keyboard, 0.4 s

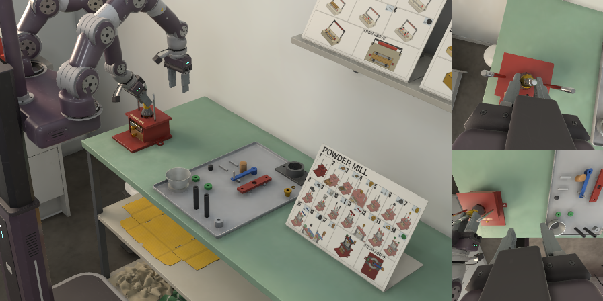R -170 1133 2302, 0 100 1, 77 0 -64, 53. L -316 1274 2453, 41 84 36, 66 0 -75, 31. Base. Camera 2276, 0 52 85, 100 0 0

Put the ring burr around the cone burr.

L> a2 r37 s1 k1 e1 j1
